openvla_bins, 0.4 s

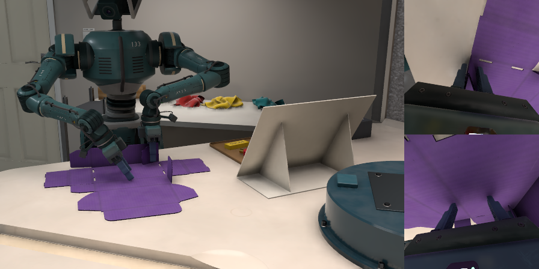R -241 124 1523, 50 79 35, -25 -25 94, 69. L -178 79 1656, 0 96 27, 27 26 -93, 23. Base. Camera 542, -1 -96 -27

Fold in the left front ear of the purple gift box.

128 128 128 128 128 128 162 121 129 129 127 128 127 3 128 128 128
